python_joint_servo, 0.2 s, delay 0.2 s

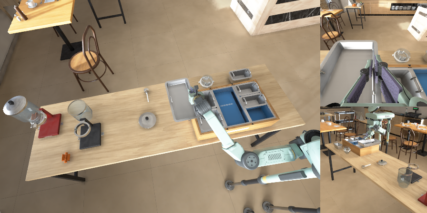R joints -96 94 66 72 71 61 26, 718 526 266, 84 0 -54, 0 -100 0, 5. Torso joints 561. Base. Camera 124 786 1194, 49 -3 -87, -19 -98 -7
arm.servo_j([-1.668, 1.636, 1.157, 1.248, 1.235, 1.061, 0.447])
arm.gripper.move(0.005)
torso.move(0.561)
base.move(0.000, 0.000, 0.000)

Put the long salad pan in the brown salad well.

arm.servo_j([-1.669, 1.639, 1.158, 1.252, 1.239, 1.060, 0.450])
arm.gripper.move(0.000)
base.move(-0.017, -0.078, 0.000)
